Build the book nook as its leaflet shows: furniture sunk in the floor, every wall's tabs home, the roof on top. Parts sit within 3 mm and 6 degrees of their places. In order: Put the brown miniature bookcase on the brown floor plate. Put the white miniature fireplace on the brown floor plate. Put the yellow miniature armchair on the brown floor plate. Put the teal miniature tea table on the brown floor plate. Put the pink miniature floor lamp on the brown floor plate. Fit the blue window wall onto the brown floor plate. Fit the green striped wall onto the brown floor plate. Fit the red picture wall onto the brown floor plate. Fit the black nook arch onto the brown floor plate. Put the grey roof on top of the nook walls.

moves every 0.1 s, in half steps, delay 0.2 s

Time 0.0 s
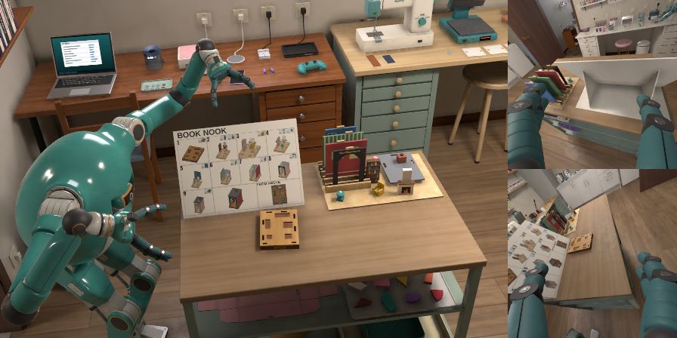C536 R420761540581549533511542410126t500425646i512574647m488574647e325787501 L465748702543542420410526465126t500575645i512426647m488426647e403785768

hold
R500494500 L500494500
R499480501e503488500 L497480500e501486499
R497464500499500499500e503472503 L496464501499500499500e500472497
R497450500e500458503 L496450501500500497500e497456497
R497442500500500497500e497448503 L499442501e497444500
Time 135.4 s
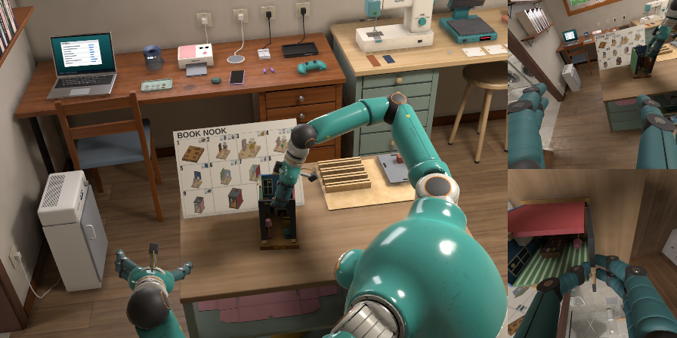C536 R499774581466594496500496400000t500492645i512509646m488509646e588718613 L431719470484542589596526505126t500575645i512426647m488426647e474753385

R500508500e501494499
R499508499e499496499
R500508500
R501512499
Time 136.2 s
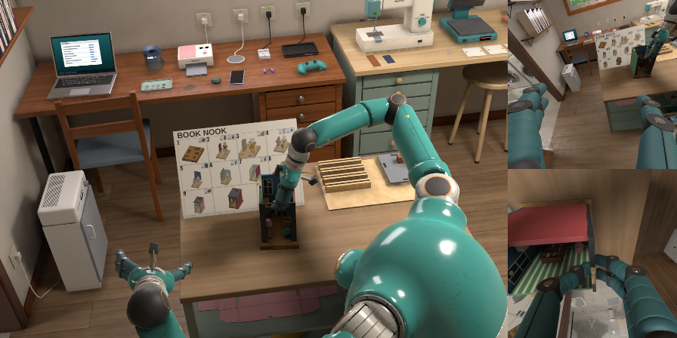C536 R499778581466594496499496400000t500492645i512509646m488509646e588719613 L431719470484542589596526504126t500575645i512426647m488426647e474753385

R500504500
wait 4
Rt500511495i500491496m500491496
Rt500499500i500499500m500499500
Rt500499500i500501500m500501500
Rt500498500i500503500m500503500
Rt500497500i500504500m500504500
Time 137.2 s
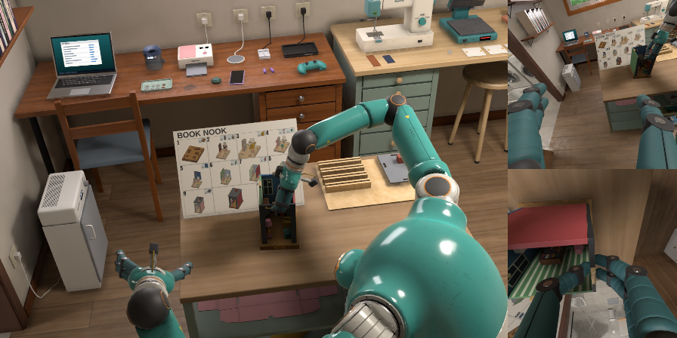C536 R499779581465594496499496400002t500490645i512509647m488510646e588720613 L431719470484542589596526505126t500575645i512426647m488426647e474753385

Rt500493500i500506500m500506500
hold
Rm500503500
hold
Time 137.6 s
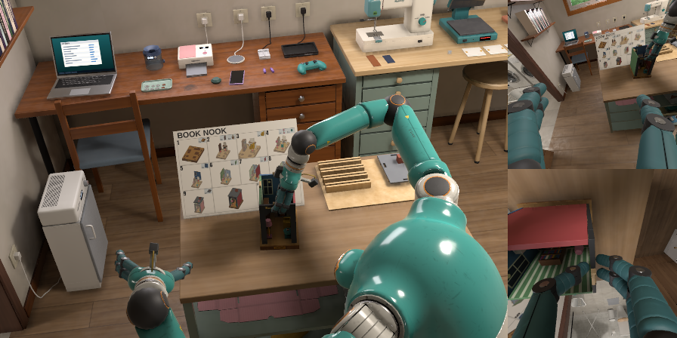C536 R499780581466594496499496400012t500485645i512514647m488515646e588720613 L431719470484542589596526505126t500575645i512426647m488426647e474753385

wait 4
R500498500
R501494499
R503488500
R510480502
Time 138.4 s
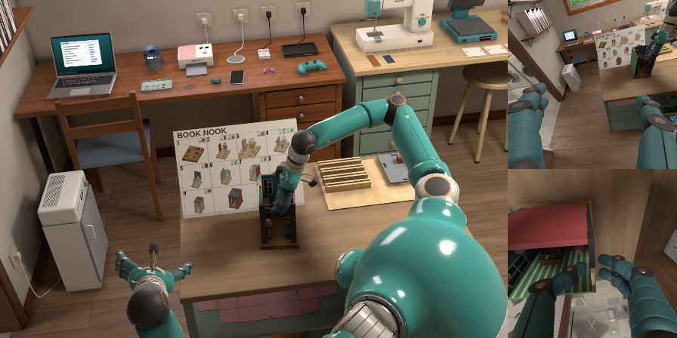C536 R499779581466594496499496400017t500482646i512517647m488516646e588720613 L431719470484542589596526505126t500575645i512426647m488426647e474753385

R515466502
R528458507t500492500i500508500m500508500
R545460516500498497500t500489500i500510500m500511500
R560474530t500491500i500509500m500509500
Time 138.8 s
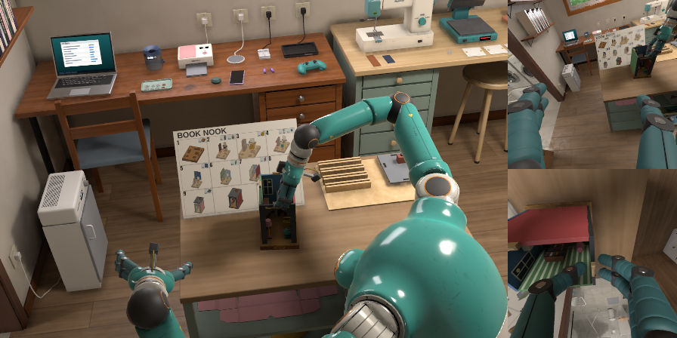C536 R502774582465594497499496400017t500482646i512517647m488517646e591718613 L431719470484542589596526505126t500575645i512426647m488426647e474753385

R572490546500498497500
R579506560502496496500
R581516567500496494500
R579520571
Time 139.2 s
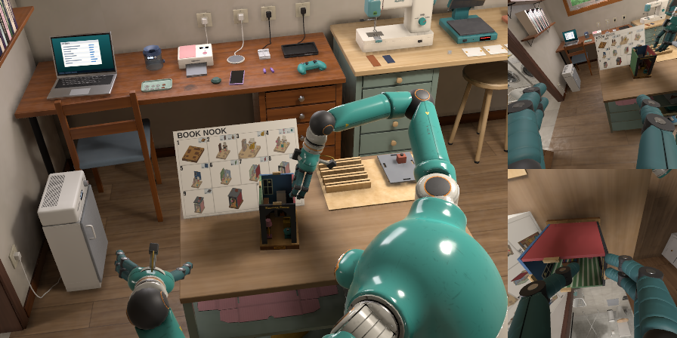C536 R516769590467594496500496400037t500472646i512526647m488526646e604716613 L431719470484542590596526504126t500575645i512426647m488426647e474753385

R579522571502498496500
R579522571502498496500
R579524571502498496500
R579524571502498496500
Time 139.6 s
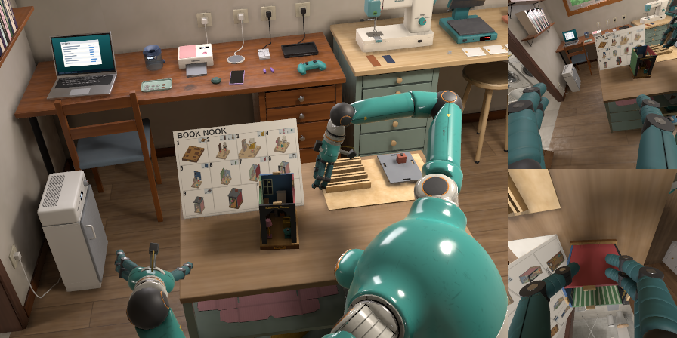C536 R535774606470595496503496400037t500472646i512527647m488527646e628717609 L431719470484542590596526504126t500575645i512426647m488426647e474753385

R579522571502496496500
R579522571502496496500
R579522571502498496500
R579522571502498496500
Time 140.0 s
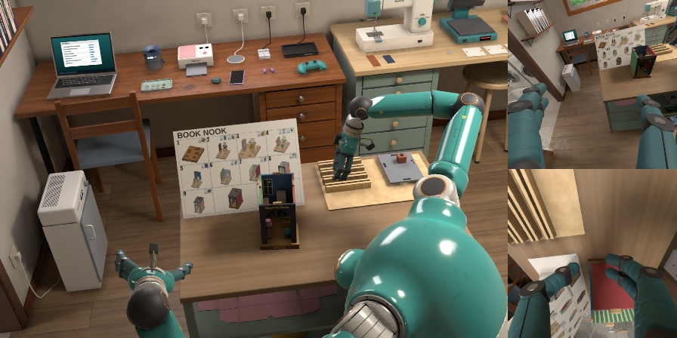C536 R550779620473596495505497400037t500472646i512527647m488527646e637717604 L431719470484542590596526504126t500575645i512426647m488426647e474753385

R579522571502498496500e526502484
R578524570502498496500e522506488
R578522570502498496500
R580524570502498496500
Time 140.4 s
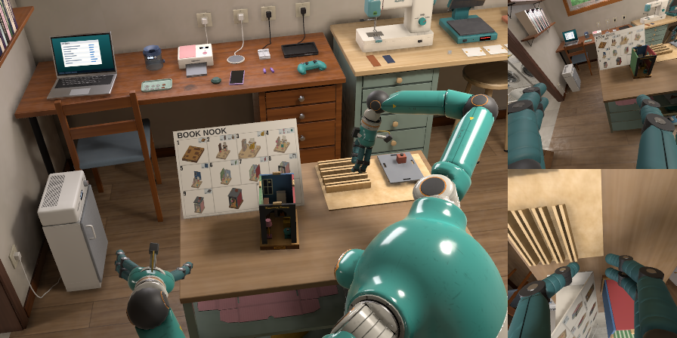C536 R567783635475597495506497400037t500472646i512527647m488527646e645716599 L431719470484542590596527504126t500575645i512426647m488426647e474753385

R580522573502498496500
R579522571502496496500
R578524570502496496500
R579524571502498496500
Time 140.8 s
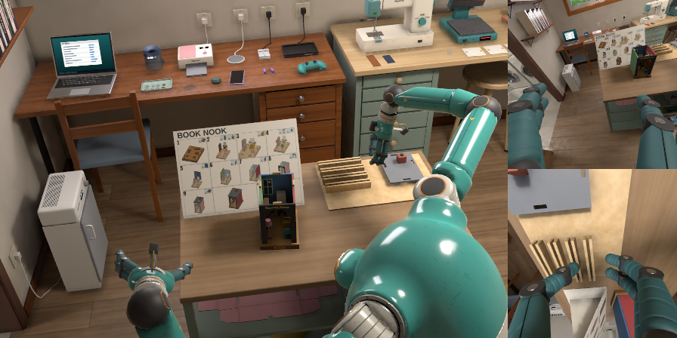C536 R585788651478597495508497400037t500472646i512527647m488527646e647717598 L431719470484542589596526505126t500575645i512426647m488426647e474753385

R579522571502498496500
R579522571503498497500
R578522570503498497500
R571526560503498497500
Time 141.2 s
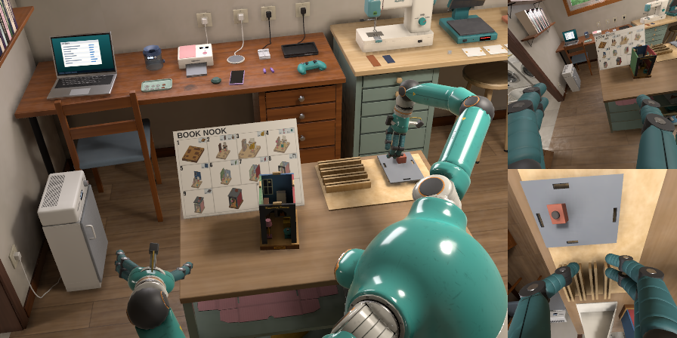C536 R602793666480598495510497401037t500472646i512527647m488527646e643718601 L431719470484542589596526505126t500575645i512426647m488426647e474753385

R557528548
R537526531
R515522516
R505514506
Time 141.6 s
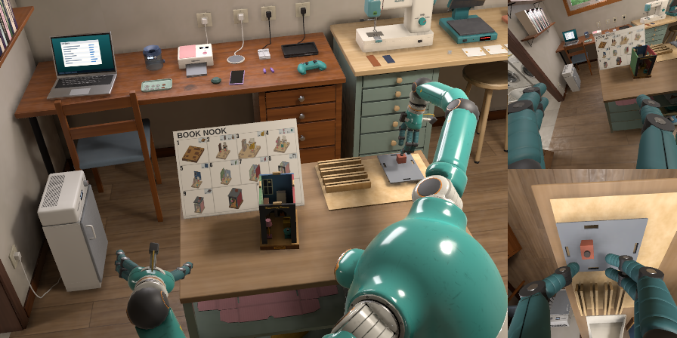C536 R616799678481598496511498401037t500472646i512527647m488527646e635723607 L431719470484542589596526505126t500575645i512426647m488426647e474753385

R501506501
hold
hold
hold
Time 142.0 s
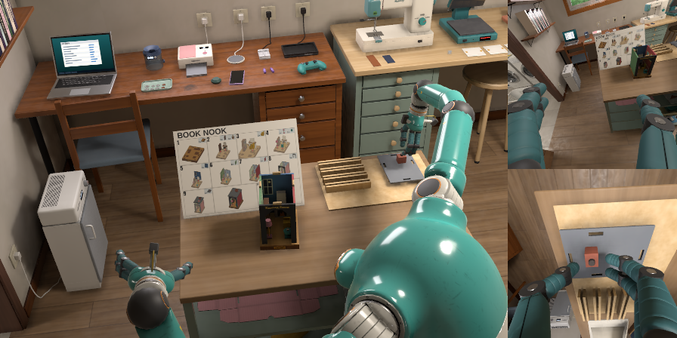C536 R617801679481598496511498401037t500472646i512527647m488527646e633726609 L431719470484542589596526505126t500575645i512426647m488426647e474753385

hold
R497508500500500497500
R494518500
R492526500
R492530500
R494530500
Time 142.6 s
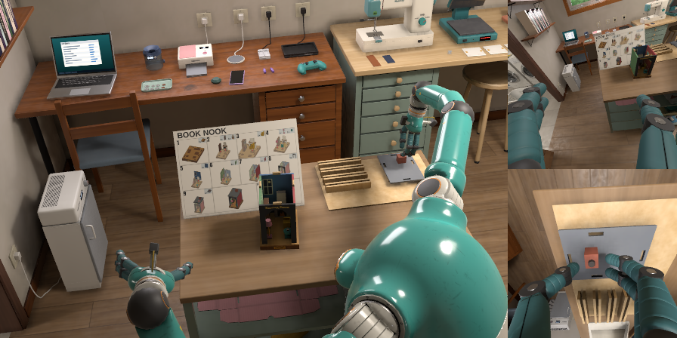C536 R616803679482598496511498401037t500472646i512527647m488527646e633726609 L431719470484542589596526505126t500575645i512426647m488426647e474753385

R494528500
R497520500501500499500
R497514500
hold
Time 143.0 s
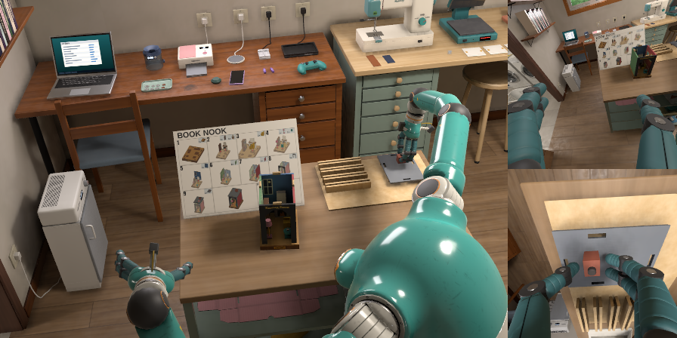C536 R615810679483598496511498401037t500472646i512527647m488527646e631728610 L431719470484542589596526504126t500575645i512426647m488426647e474753385

hold
hold
Rt500505500i500495500m500495500
hold
Rt500505500i500495500m500495500
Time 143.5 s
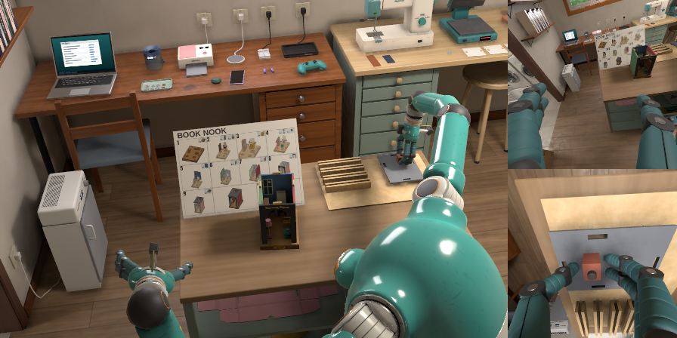C536 R615811679483598497511498401037t500472646i512527647m488527646e631729610 L431719470484542589596526505126t500575645i512426647m488426647e474753385

Rt500505500i500495500m500495500
Rt500505500i500495500m500495500
Rt500505500i500495500m500495500
Rt500500499i500495500m500495500
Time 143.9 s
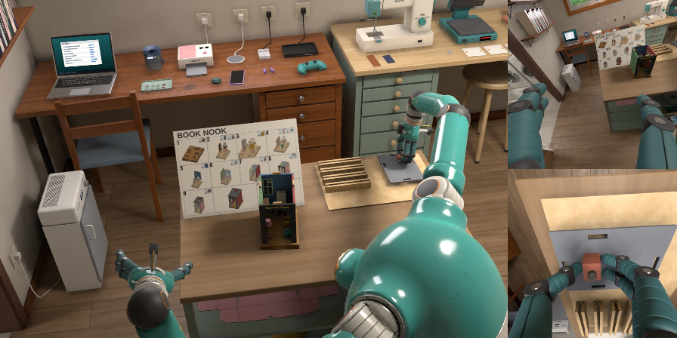C536 R615811679483598497511498401026t500478646i512521647m488521646e631729610 L431719470484542589596526505126t500575645i512426647m488426647e474753385

Rt500504498i500496499m500497499
Rt500513495i500491496m500492497
Rt500521491i500487494m500487494
Rt500522491i500485494m500485494
hold
Ri500484494
hold
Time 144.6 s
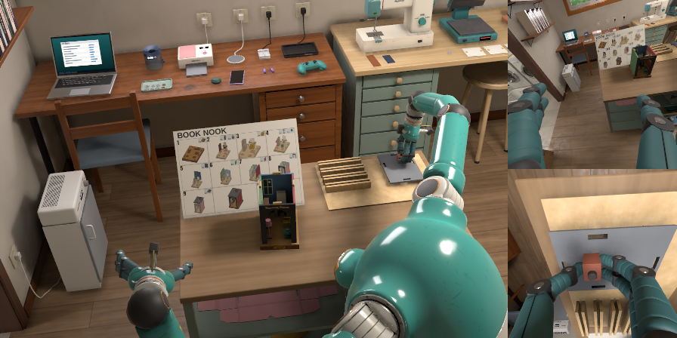C536 R615811679483598497511498401018t500482645i512517646m488517646e631729610 L431719470484542589596526505126t500575645i512426647m488426647e474753385

hold
R500494500
R500484500
R497466497
R490452493
R470446482
R450448470
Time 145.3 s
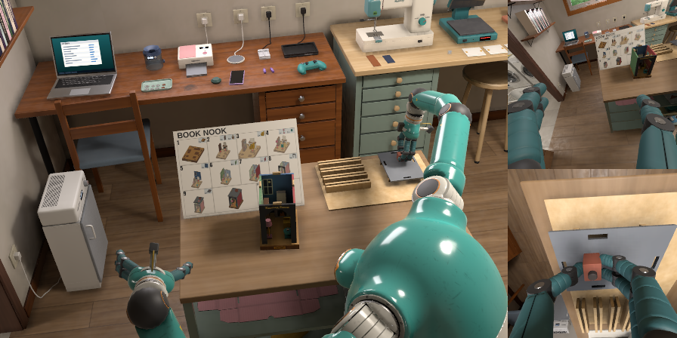C536 R614808679483599497511499401018t500482645i512517646m488517646e632727610 L431719470484542589596526504126t500575645i512426647m488426647e474753385

R431452457
R420458448
R415460445499500501500
R413460444
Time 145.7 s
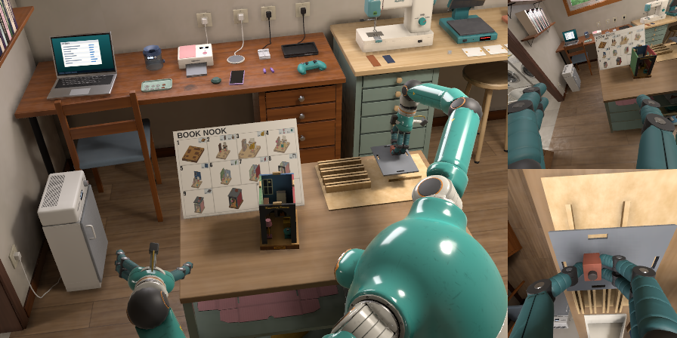C536 R605797673483599497511499401018t500482645i512517646m488517646e638721605 L431719470484542589596526505126t500575645i512426647m488426647e474753385

R413460444
R416460444
R415458445
R415460445
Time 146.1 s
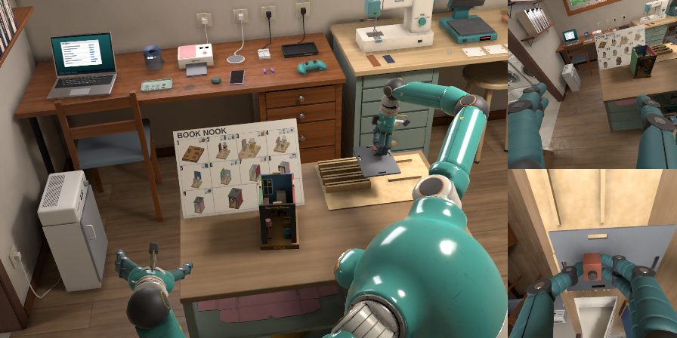C536 R586788661483599497511499401018t500482645i512517646m488517646e640718603 L431719470484542589596526505126t500575645i512426647m488426647e474753385

R413460444499502501500
R413462444
R415462445500504500500
R413462444500506500500e457494515
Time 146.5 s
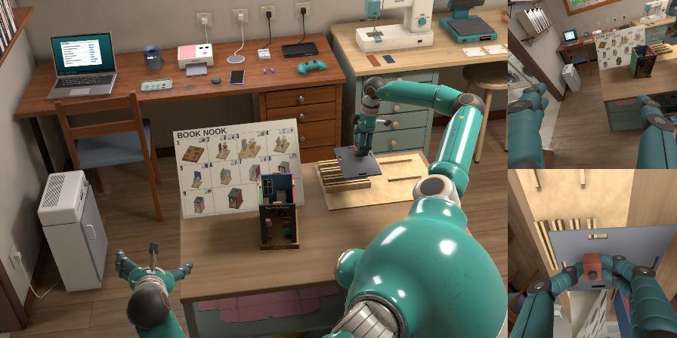C536 R568780649483598498510499401018t500482645i512517646m488517646e637718605 L431719470484542589596526505126t500575645i512426647m488426647e474753385

R415462445499508501500
R412458442499508501500
R415462442500508500500
R415466442500508500500
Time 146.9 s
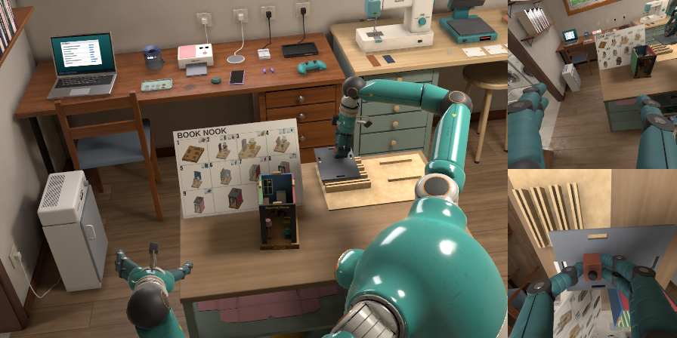C536 R549771637483598499506500400018t500482645i512517646m488517646e628717608 L431720470484542589596526505126t500575645i512426647m488426647e474753385

R413470444499506501500
R412476445499504501500
R410486447e418488505
R412496445500502500500e414488500
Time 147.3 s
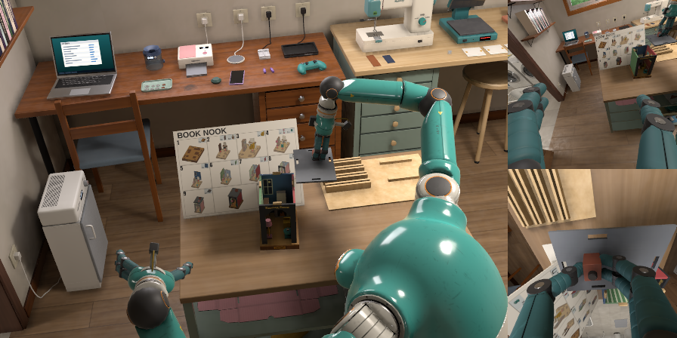C536 R530764625483598500500500400018t500482645i512517646m488517646e614715612 L431719470484542589596527505126t500575645i512426647m488426647e474753385

R413500447e418492496
R420506451
R439510463
R461522476499500501500
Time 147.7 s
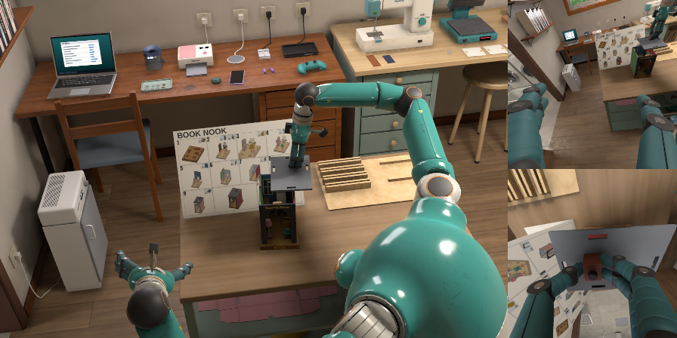C536 R511763613483599500499500400018t500482645i512517646m488517646e596713612 L431720470484542589596526505126t500575645i512426647m488426647e474753385

R482522489
R496518498
R501510501
hold
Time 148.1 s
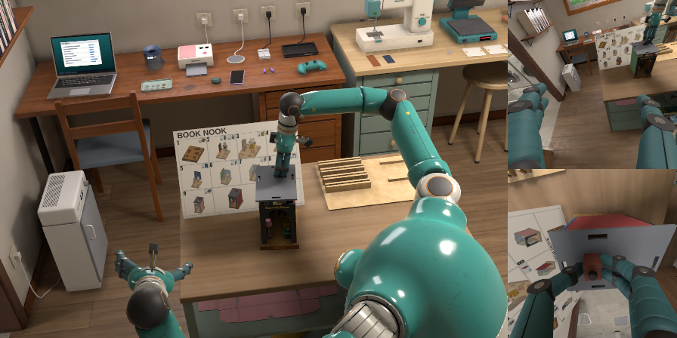C536 R502766607482598500499500400018t500482645i512517646m488517646e587714611 L431720470484542589596526505126t500575645i512426647m488426647e474753385

hold
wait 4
R501502499499500499500
R504504499497500500500
R503506500497500500500
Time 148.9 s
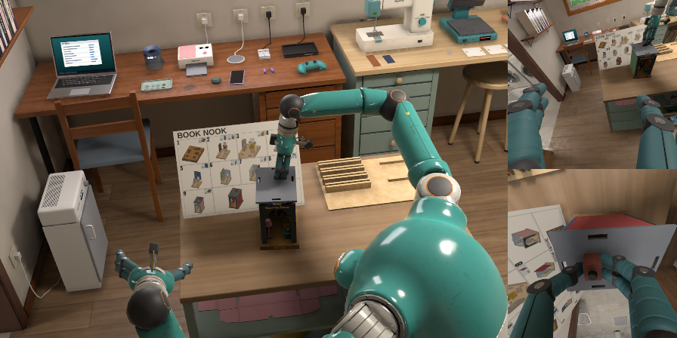C536 R502767608482598500499500400018t500482645i512517646m488517646e587715611 L431719470484542589596526505126t500575645i512426647m488426647e474753385

R500506500
R499506499
R500506500
R500508500
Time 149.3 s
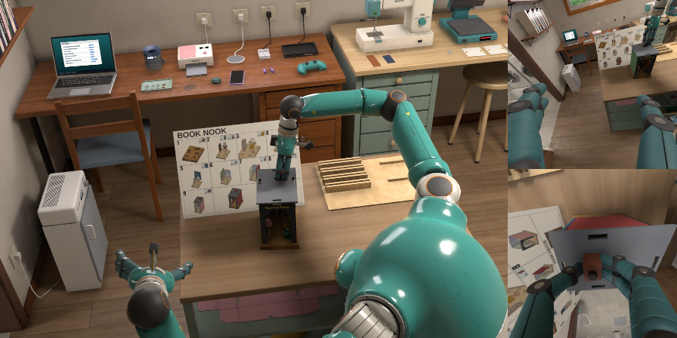C536 R502769607483598498499498400018t500482645i512517646m488517646e588715612 L431719470484542589596526504126t500575645i512426647m488426647e474753385

R500510500
R500510500
R500508500m500484494
hold
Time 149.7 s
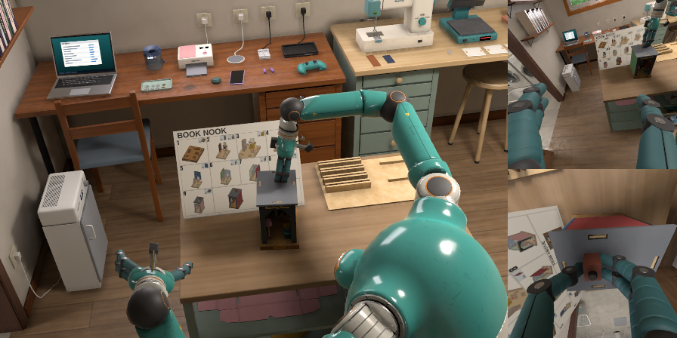C536 R502771607483598499499498400018t500482645i512517646m488517646e588716612 L431719470484542589596526504126t500575645i512426647m488426647e474753385

R500504500
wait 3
Rt500510496i500492497m500492497
Rt500499500i500499500m500499500
Rt500499500i500501500m500501500
Rt500498500i500503500m500503500
Rt500497500i500504500m500504500
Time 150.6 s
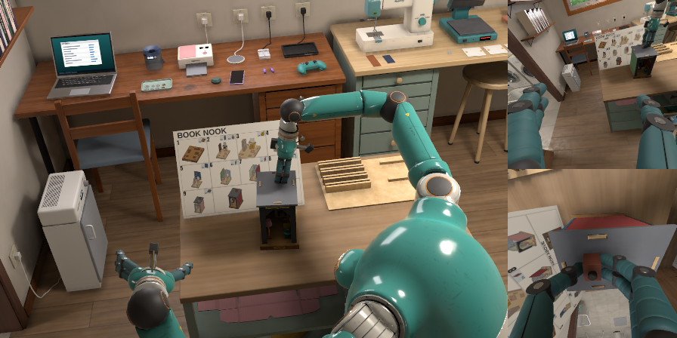C536 R502771607482598499499498400020t500480645i512518646m488518646e588716612 L431720470484542589596526505126t500575645i512426647m488426647e474753385

Rt500494500i500506500m500506500
hold
Ri500504500
hold
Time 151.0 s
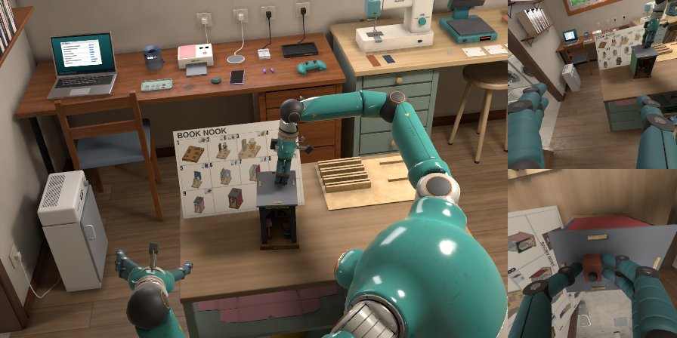C536 R502772607483598498499498400030t500476645i512523646m488523646e587717612 L431719470484542589596526505126t500575645i512426647m488426647e474753385

Rm500501500
hold
R500498500
hold
R500498500
R501496499
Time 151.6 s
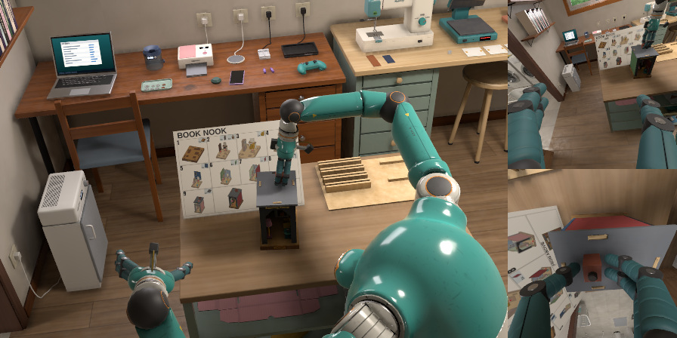C536 R502771607483598498499498400035t500474645i512525646m488525646e588717612 L431719470484542589596526505126t500575645i512426647m488426647e474753385

R501488499
R504476499
R508464500
R516454494t500491500i500509500m500509500
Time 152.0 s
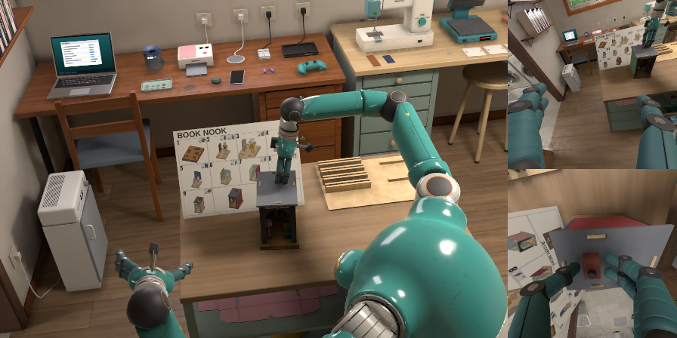C536 R503770607483598498499498400035t500474645i512525646m488525646e588716612 L431719470484542589596526505126t500575645i512426647m488426647e474753385

R529448484t500483500i500517500m500517500
R541448473t500484500i500516500m500516500
R548450467
R544458468
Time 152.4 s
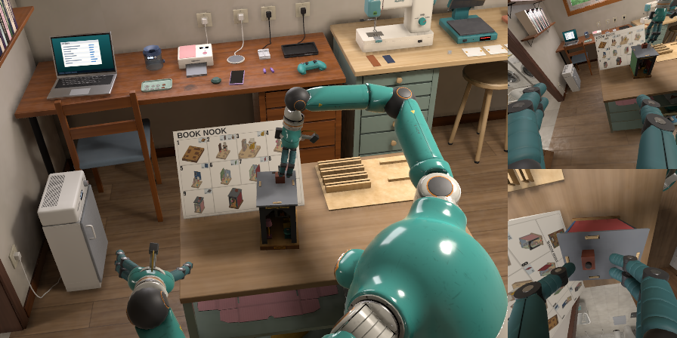C536 R507759605482598499499498400056t500463645i512536647m488536647e591713611 L431719470484542589596526504126t500575645i512426647m488426647e474753385

R532470476
R519482485
hold
hold
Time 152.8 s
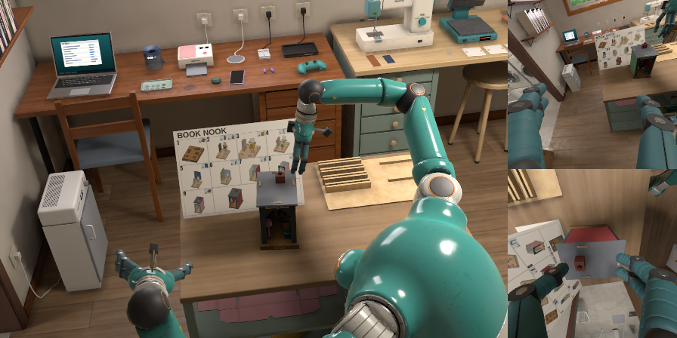C536 R515751599482598499499499400069t500456645i512542647m488542647e598710611 L431719470484542590596526504126t500575645i512426647m488426647e474753385

hold
hold
hold
hold
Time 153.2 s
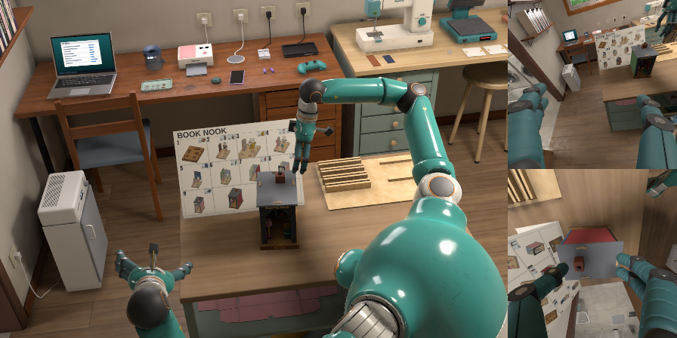C536 R516751599482598499499498400069t500456645i512543647m488542647e599709611 L431719470484542589596526505126t500575645i512426647m488426647e474753385

hold
hold
hold
hold
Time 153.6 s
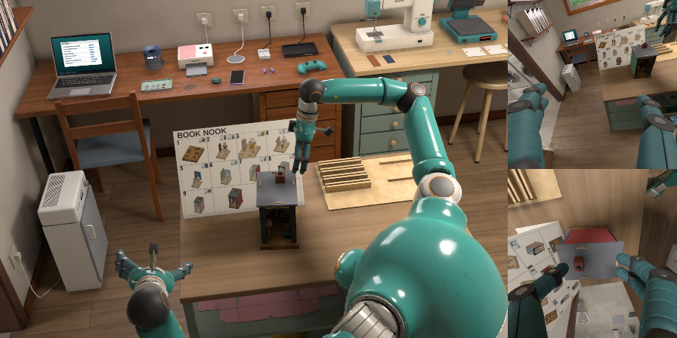C536 R516751599483598499499498400069t500456645i512543647m488542647e599709611 L431719470484542589596526505126t500575645i512426647m488426647e474753385

done
